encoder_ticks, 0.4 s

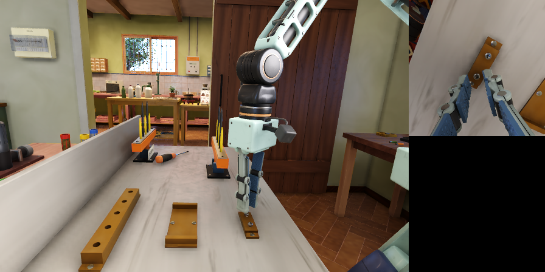R joints 45 38 48 125 -47 38 -106, 420 -26 52, 0 0 -100, 60 80 0, 22. Torso joints 346. Base. Camera 457 424 293, 14 -97 -22, -99 -15 3
2559,2479,2599,3465,1508,2483,843,22,346,0,0,2048

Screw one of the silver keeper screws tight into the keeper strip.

2540,2495,2574,3466,1484,2464,863,22,346,0,0,2048
